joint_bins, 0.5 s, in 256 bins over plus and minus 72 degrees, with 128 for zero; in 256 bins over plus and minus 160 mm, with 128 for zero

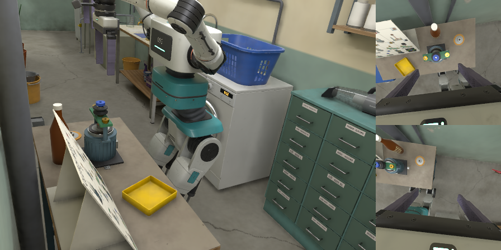R joints -24 141 56 95 138 -101 45, 376 -227 1206, 0 0 -100, 0 -100 0, 128. L joints 130 34 -102 96 124 -97 61, 415 144 1125, 0 0 -100, 0 -100 0, 128. Torso joints 343. Base. Camera 700 1191 1432, -48 -77 -43, -87 48 11

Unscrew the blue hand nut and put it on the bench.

130 125 127 131 128 127 128 255 123 130 129 132 124 131 118 175 128 128 128 128
